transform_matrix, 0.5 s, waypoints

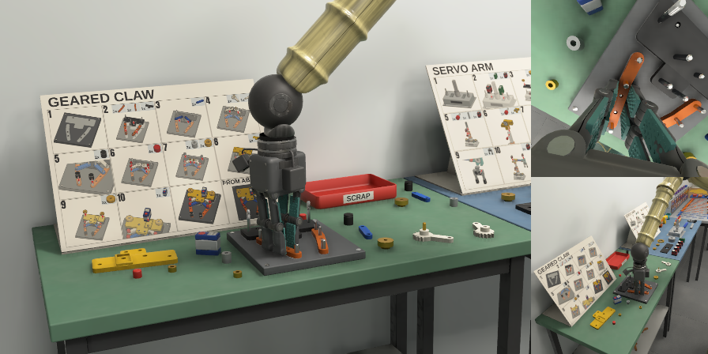R 780 -30 794, 0 0 -100, -19 -98 0, 16. Base. Camera 55 869 1188, 62 -74 -24, -77 -63 -4
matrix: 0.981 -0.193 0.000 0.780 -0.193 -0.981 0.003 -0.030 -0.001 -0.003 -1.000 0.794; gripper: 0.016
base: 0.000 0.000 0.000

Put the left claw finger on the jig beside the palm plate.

matrix: 0.980 -0.197 0.003 0.780 -0.197 -0.980 0.005 -0.030 0.002 -0.006 -1.000 0.794; gripper: 0.031
